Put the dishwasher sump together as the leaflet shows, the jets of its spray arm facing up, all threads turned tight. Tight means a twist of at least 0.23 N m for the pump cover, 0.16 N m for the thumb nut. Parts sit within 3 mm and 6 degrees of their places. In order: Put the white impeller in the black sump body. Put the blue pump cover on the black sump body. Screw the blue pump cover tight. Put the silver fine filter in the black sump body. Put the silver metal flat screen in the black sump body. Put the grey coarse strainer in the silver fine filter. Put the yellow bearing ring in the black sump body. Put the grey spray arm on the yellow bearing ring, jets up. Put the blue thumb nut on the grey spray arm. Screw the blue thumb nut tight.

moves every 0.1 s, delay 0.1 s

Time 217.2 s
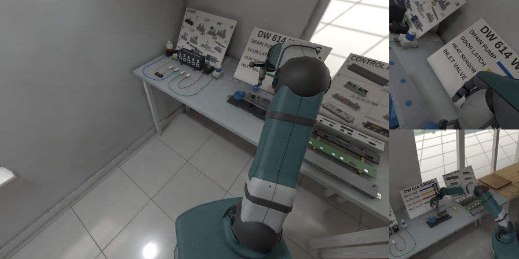C551 R585627437500600500531500595023t511524624i515580626m507544574e554547328

R488501489500499500500t499491500
R485500495500498500500t502491500
R483499502500497500500t506492501
R484499508500497500500t509495501
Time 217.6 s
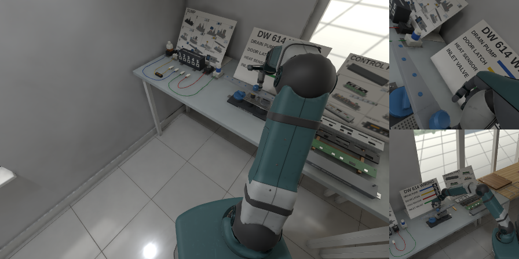C551 R580627435500600500528500596034t504513623i515580626m507544574e551545326

R491500514t512500501
R499500517t512506501
R507500516t508511501
R512500512500501500500t503514500
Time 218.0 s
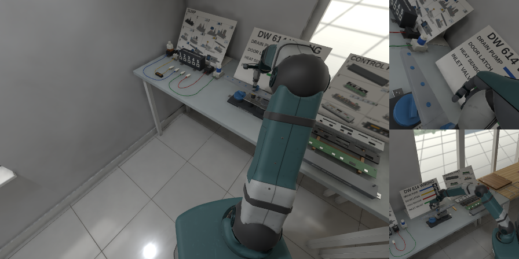C551 R578627439500600500526500596044t519503624i515580626m507544574e552548330

R516500505500502500500t498514500
R517500499500503500500t495511500
R515500491
R509501486500501500500t490499501
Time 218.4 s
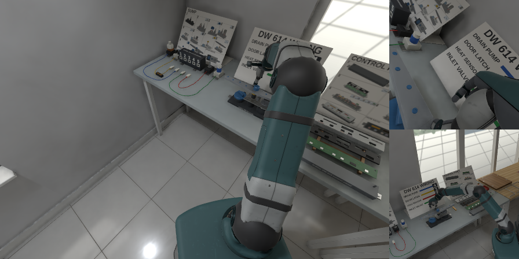C551 R584627441499600500530500595025t526522624i515580626m507544574e554549331

R500501484t488493501
R493502484t489488501
R487502488500498500500t493485501
R484501494500497500500t499484501
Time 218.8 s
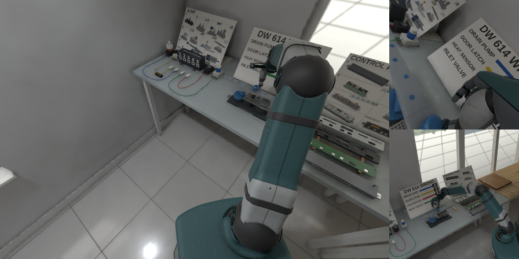C551 R583627435500600500530500595026t507521623i515580626m507544574e553545327

R483500502500497500500t504487500
R485500508500497500500t508492500
R491500513t511499501
R498500516t511504501
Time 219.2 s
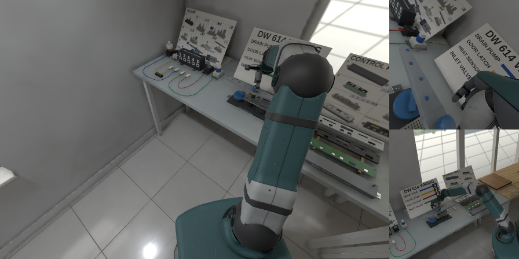C551 R578627436500600500526500596044t508503623i515580626m507544574e551546328

R506500516t508509501
R512500512500502500500t503513500
R516500506501503500500t498515500
R517500499t495514500
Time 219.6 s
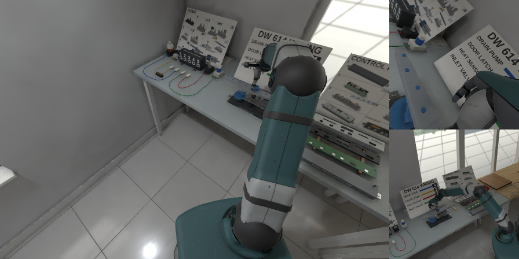C551 R580627441499600499528501596043t526504624i515580626m507544574e553549331

R516500492500502499500t490513500
R512501486t487507500
R501501484500500500500t487498501
R492501485t487493501
